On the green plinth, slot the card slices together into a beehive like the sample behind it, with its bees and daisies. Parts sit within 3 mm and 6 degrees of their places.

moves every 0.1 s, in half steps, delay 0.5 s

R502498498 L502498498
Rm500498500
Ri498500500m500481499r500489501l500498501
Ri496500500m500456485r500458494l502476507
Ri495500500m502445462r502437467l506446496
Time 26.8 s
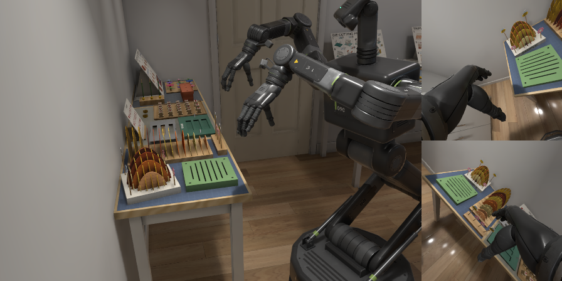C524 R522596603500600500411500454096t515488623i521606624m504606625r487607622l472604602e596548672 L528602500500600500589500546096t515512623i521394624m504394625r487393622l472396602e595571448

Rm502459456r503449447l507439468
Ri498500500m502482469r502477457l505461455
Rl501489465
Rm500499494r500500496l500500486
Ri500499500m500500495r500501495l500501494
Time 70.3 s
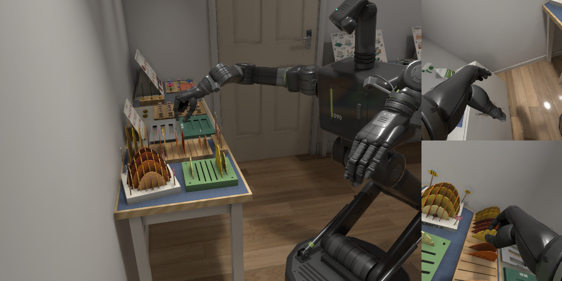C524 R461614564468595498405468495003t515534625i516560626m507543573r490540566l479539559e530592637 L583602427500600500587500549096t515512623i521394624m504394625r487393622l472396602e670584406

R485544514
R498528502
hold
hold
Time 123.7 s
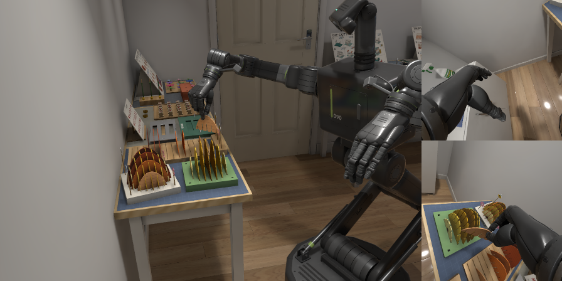C524 R485607546495600492439490422000t515539624i517551625m506545563r490542556l478541551e532583639 L583602427500600500587500549096t515512623i521394624m504394625r487393622l472396602e670584406

R503494438500464500500
R503508438500464500500
R502528440498466502500
R502552454498472502500
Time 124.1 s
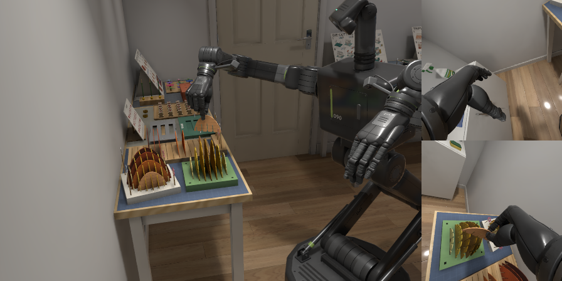C524 R485603533498599490462490408000t515539624i517551625m506545563r490542556l478541551e523581628 L583602427500600500587500549096t515512623i521394624m504394625r487393622l472396602e670584406

R503568474500484500500e491524480
R502570490500492500500e498524498
R502560500e503522509
R502542502
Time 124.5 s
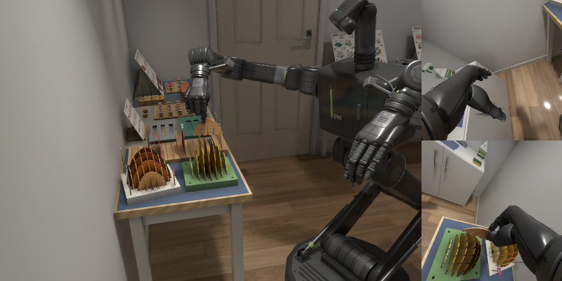C524 R486602519501599489488490401000t515539624i517551625m506545563r490542556l478541551e516581615 L583602427500600500587500549096t515512623i521394624m504394625r487393622l472396602e670584406

R502518502
hold
hold
hold
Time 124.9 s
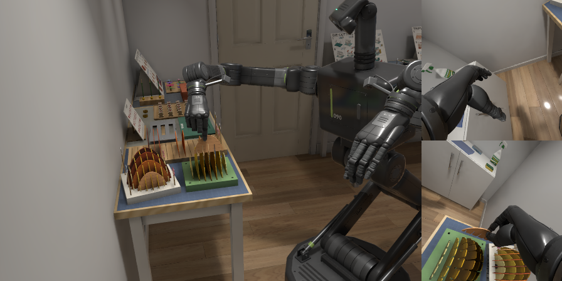C524 R486615512502599489502489401000t515539624i517551625m506545563r490542556l478541551e514586609 L583602427500600500587500549096t515512623i521394624m504394625r487393622l472396602e670584406

hold
hold
hold
R502496502
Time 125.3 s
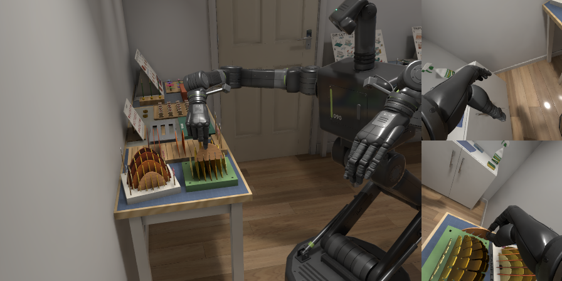C524 R486621512502599489502489401000t515539624i517551625m506545563r490542556l478541551e514588610 L583602427500600500587500549096t515512623i521394624m504394625r487393622l472396602e670584406

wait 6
R502502502
R500508502
R500518502i502489496r500501500
R500526502
R502532502
R502530502
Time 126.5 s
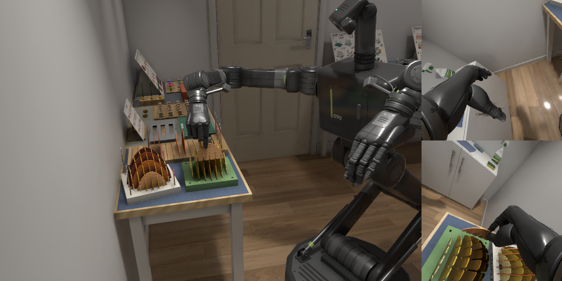C524 R486621512502599489502489401000t515539624i517551625m506545563r490542556l478541551e514588610 L583602427500600500587500549096t515512623i521394624m504394625r487393622l472396602e670584406

R502522502
R502512500
R502504500
hold
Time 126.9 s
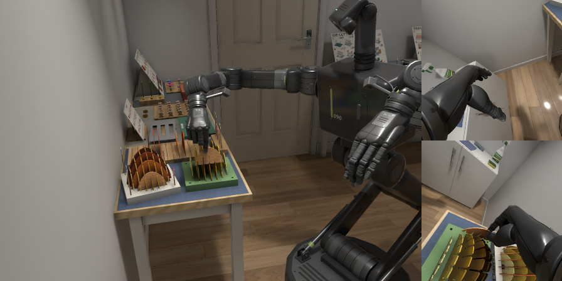C524 R486625512502599489502489401000t515539624i517551625m506545563r490543556l478541551e514590611 L583602427500600500587500549096t515512623i521394624m504394625r487393622l472396602e670584406

hold
hold
hold
hold
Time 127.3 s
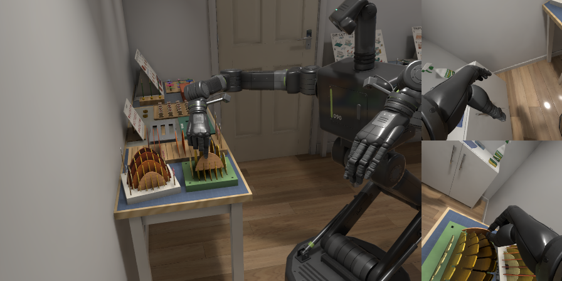C524 R486630512502599489502489401000t515539624i517551625m506545563r490543556l478541551e514592611 L583602427500600500587500549096t515512623i521394624m504394625r487393622l472396602e670584406

hold
R502500502
R502502502500500498500
R500506502
R500508500
R502510500506498501500
R502510500512496502500
R502508498519494505500
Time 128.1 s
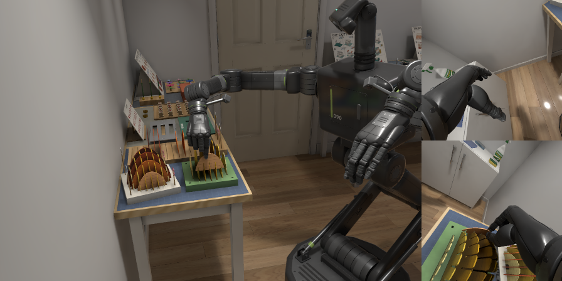C524 R486630512502599489502489401000t515539624i517551625m506545563r490543556l478541551e514592611 L583602427500600500587500549096t515512623i521394624m504394625r487393622l472396602e670584406

R503510496527494507500
R503508496529492507500
R503508496530492505500e488474453
R503508496529492507500
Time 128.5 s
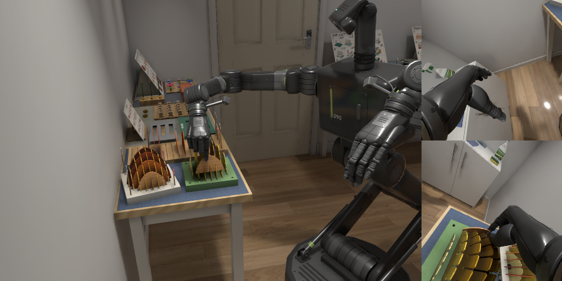C524 R486632512503600492503492400000t515539624i517551626m506545563r490543556l478541551e514593610 L583602427500600500587500549096t515512623i521394624m504394625r487393622l472396602e670584406

R503508496529492507500
R502510498529492507500
R502508498529494509500
R504510499525494508500
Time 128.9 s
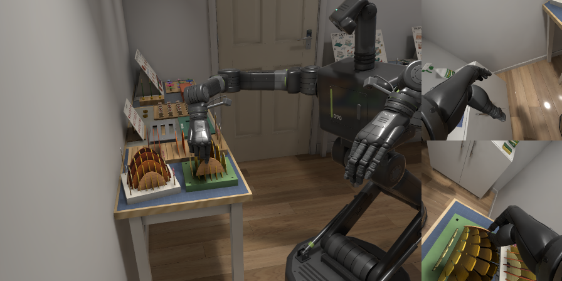C524 R486635512499599510508510401000t515539624i517551626m506545563r490543556l478541551e512590603 L583602427500600500587500549096t515512623i521394624m504394625r487393622l472396602e670584406

R502508500517496505500
R501504504510498504500
hold
hold
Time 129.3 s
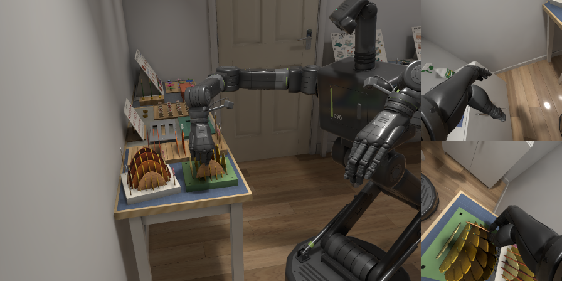C524 R486637511493595531512531406000t515539624i517551626m506545563r490543556l478541551e510586593 L583602427500600500587500549096t515512623i521394624m504394625r487393622l472396602e670584406

R499500504
Rt501510497i501491497
R501498504t500503499i500497499
R501494504t500499500i500501500
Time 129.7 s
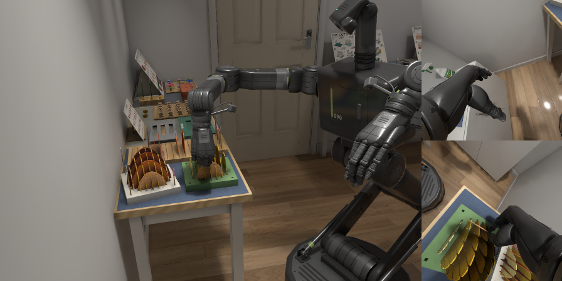C524 R486638511488591541513542410000t516538624i517551626m506545563r490543556l478541551e509584587 L583602427500600500587500549096t515512623i521394624m504394625r487393622l472396602e670584406

R501492504t500499500i500502500
R501490504t500499500i500503500
R501486504t500498500i499504500
R500478502t500495500i499509500m500499502r500499501l500499501
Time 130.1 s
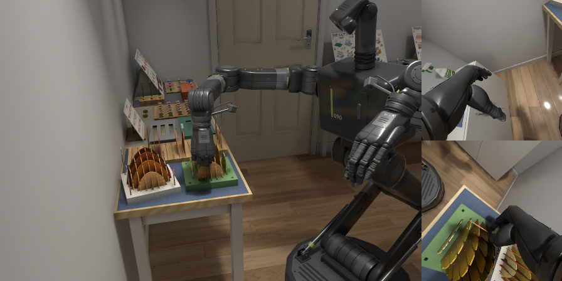C524 R486638511488591541513542410000t516538625i517551626m506545563r490543556l478541551e509584587 L583602427500600500587500549096t515512623i521394624m504394625r487393622l472396602e670584406

R500454502t500495499i498513499m500499506r500500503l500499504
R502428502t500497499m500498507r500498505l500499503e503464496
R501412508498504500500t500501500i500504500m500500504r500499503l501499506e506456503
R499414518496510501500t500503500i500499500m500500502r500497504
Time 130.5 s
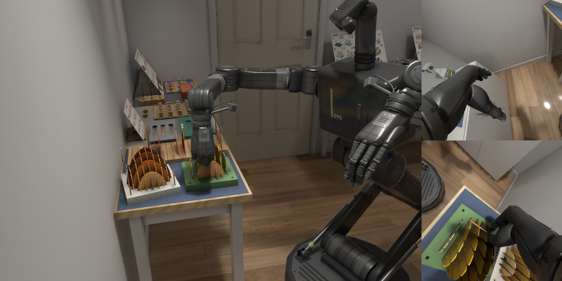C524 R486637512488590541513542410000t515535625i517552626m506545563r490543556l478541551e509583587 L583602427500600500587500549096t515512623i521394624m504394625r487393622l472396602e670584406

R498432536493520505500i500497500m500500502r500498504l501499504
R495460554491530506500i500498500m500500502
R493482564489536506500m500500502r500500502
R493494564489538506500m500500502r500501502
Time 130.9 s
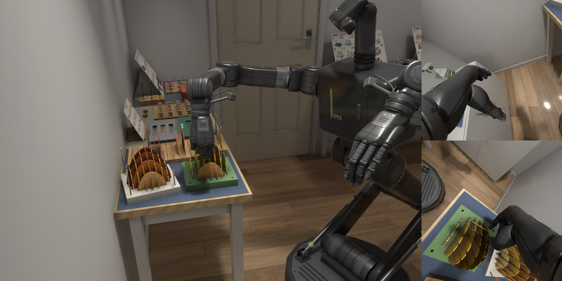C524 R486626512488591541513542410008t515531624i515563625m506543569r490542560l478540554e509579587 L583602427500600500587500549096t515512623i521394624m504394625r487393622l472396602e670584406

R494502560488536508500m500500502
R494504560488536508500m500500502
R494504560489536506500m500500502
R493504562489536506500e529508568
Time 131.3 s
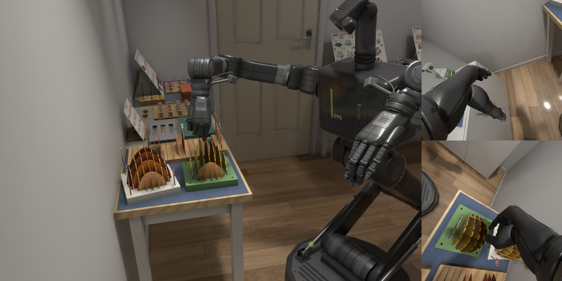C524 R485614520491592537496537407004t515533624i516561625m506543571r490539564l479539559e511574594 L583602427500600500587500549096t515512623i521394624m504394625r487393622l472396602e670584406

R495506562488536508500e533504567
R495506562488536508500e534512563
R496504560488536508500e534516559
R494506560489536506500
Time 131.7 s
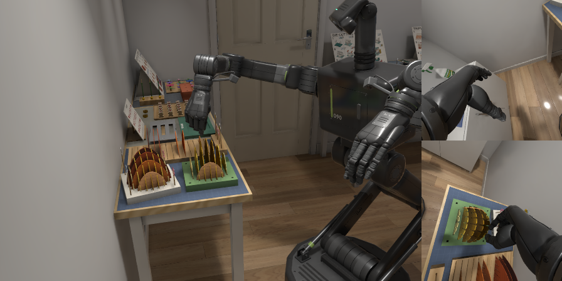C524 R484615532496595531470528409004t515533624i516561625m506543573r490540566l479539559e515576610 L583602427500600500587500549096t515512623i521394624m504394625r487393622l472396602e670584406

R494504560489536506500
R495506562489536506500
R496506560490536508500
R496506560490536508500
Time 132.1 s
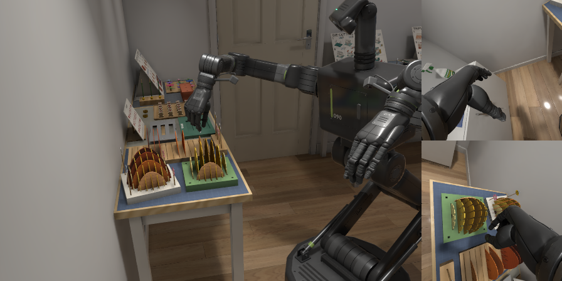C524 R482616544498597523445518418004t515533624i516561625m506543574r490540566l479539559e521578624 L583602427500600500587500549096t515512623i521394624m504394625r487393622l472396602e670584406

R496504560488536508500
R496506560488536508500
R496508560489536506500
R496512560489536506500
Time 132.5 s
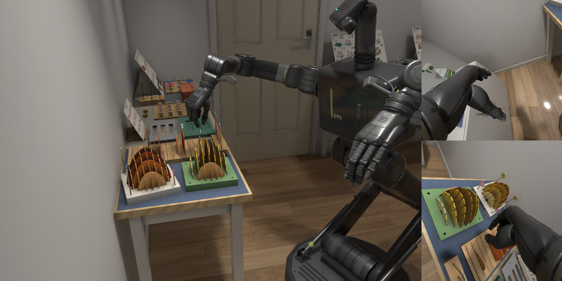C524 R481618557498599515425509434004t515533624i516561625m506543574r490540566l479539559e529582635 L583602427500600500587500549096t515512623i521394624m504394625r487393622l472396602e670584406

R496518560488536508500
R494528558490536508500
R495546554491534506500
R496560548491530505500
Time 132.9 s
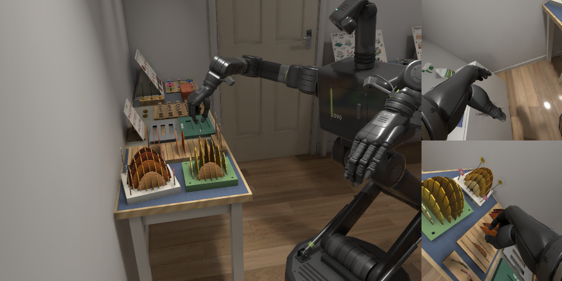C524 R480620569495600508410499456004t515533624i516561625m506543574r490540566l479539559e538585644 L583602427500600500587500549096t515512623i521394624m504394625r487393622l472396602e670584406

R498562532493520503500
R500552514
R500530502
hold
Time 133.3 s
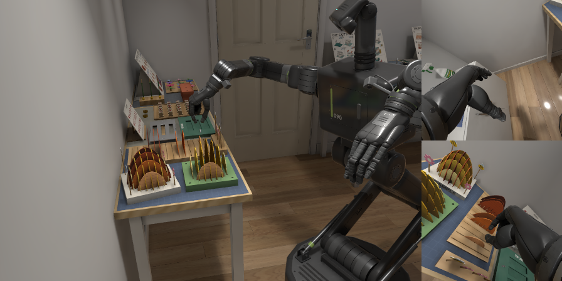C524 R478624581491600502402492481004t515533624i516561625m506543574r490540566l479539559e547588651 L583602427500600500587500549096t515512623i521394624m504394625r487393622l472396602e670584406

R500498498
hold
hold
hold
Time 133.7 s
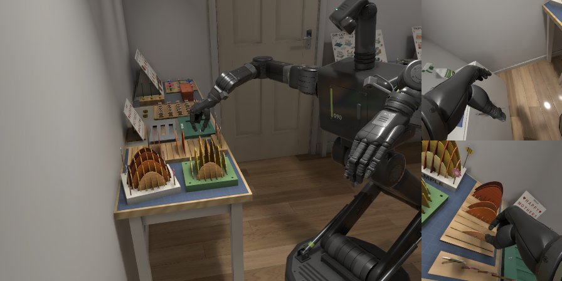C524 R478637587490599499401490493004t515533624i516561625m506543574r490540566l479539559e553589654 L583602427500600500587500549096t515512623i521394624m504394625r487393622l472396602e670584406

hold
R498498498
hold
hold
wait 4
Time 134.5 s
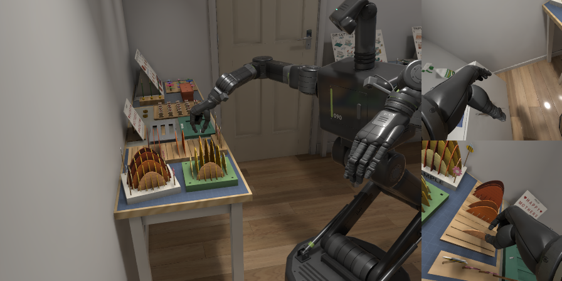C524 R478637587490599499401490493004t515533624i516561625m506543574r490540566l479539559e553589654 L583602427500600500587500549096t515512623i521394624m504394625r487393622l472396602e670584406

R500512498500502500500
R500526498
R500532498
R502526500
R502514500
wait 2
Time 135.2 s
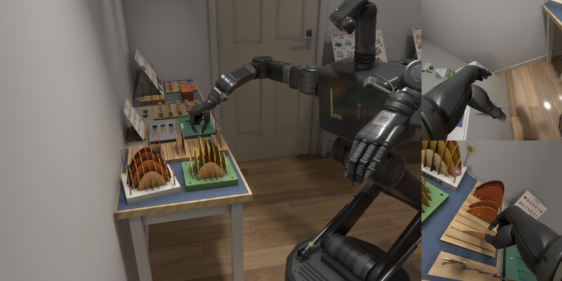C524 R477638586490599499401490493004t515533624i516561625m506543574r490540566l479539559e552589654 L583602427500600500587500549096t515512623i521394624m504394625r487393622l472396602e670584406

hold
Rt500504500i500496500
hold
Rt500504500i501495500
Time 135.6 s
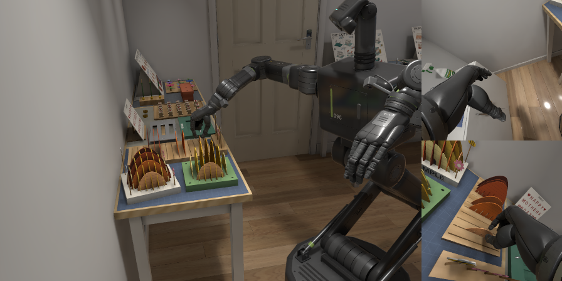C524 R478643586490599499401490494004t515533624i516561625m506543574r490540566l479539559e552589654 L583602427500600500587500549096t515512623i521394624m504394625r487393622l472396602e670584406

Rt500504500i501495500
Rt500504500i501495500
Rt499504500i500495500
R500490498t500501500i500498500
R500478500502502500500t501505498i501494498m500500499r500500499
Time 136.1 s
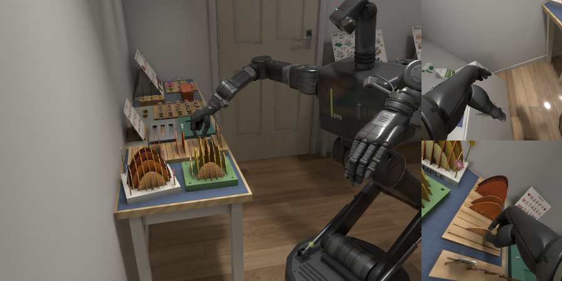C524 R478643586490599499401490494000t515537624i516557625m506543574r490540566l479539559e552589654 L583602427500600500587500549096t515512623i521394624m504394625r487393622l472396602e670584406

R500464500t501510496i502490496m500500497r500500497l500500498
R500456498t501513495i502488495l501500497
R500462498m500500497r500500497
Rt501513496i502487495m500500497r500500497l501501497
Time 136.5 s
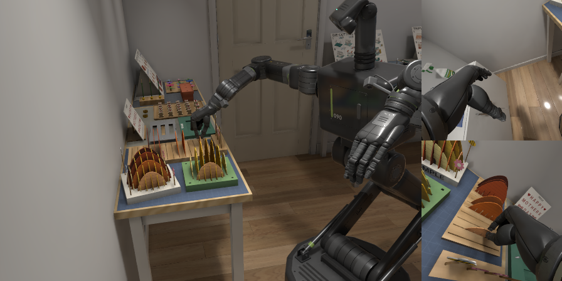C524 R478643586490599499401490494000t515539625i516554626m506543574r490540566l479539559e552589654 L583602427500600500587500549096t515512623i521394624m504394625r487393622l472396602e670584406

R500494500m500500497
Rm500500497r500500497l500500498
R500498500m500500497r500501497l500500498
R501492492500492500500
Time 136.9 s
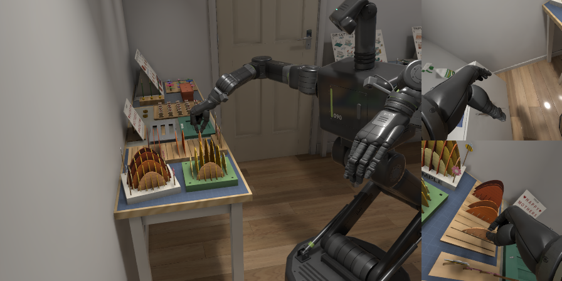C524 R478636586489599500401489494000t515540624i517552625m506543571r490540563l479539557e552589654 L583602427500600500587500549096t515512623i521394624m504394625r487393622l472396602e670584406

R502480478500478500500m500500497r500501498l500501498
R504470466500468500500
R505468462498464500500m500501498r500501498
R503466462498464500500
R502468464498464500500m500501498l500501499
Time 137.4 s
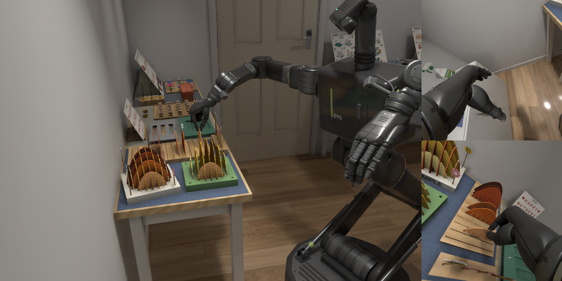C524 R478635586489599500401489494000t515541624i516553626m507543567r490540559l479540554e552589654 L583602427500600500587500549096t515512623i521394624m504394625r487393622l472396602e670584406

R502468464498462500500r499501499
R504468464498462500500
R504466464500462500500
R503466462500462502500
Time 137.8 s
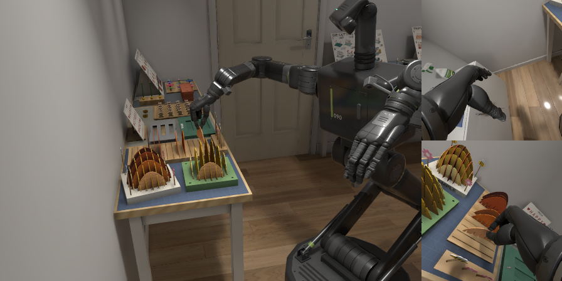C524 R478630580490599498404490475000t515541624i516553626m507544564r490541557l478541552e551589653 L583602427500600500587500549096t515512623i521394624m504394625r487393622l472396602e670584406

R503466462498462500500
R505468462498464500500
R504468464498464500500
R504470464500462500500e471486479
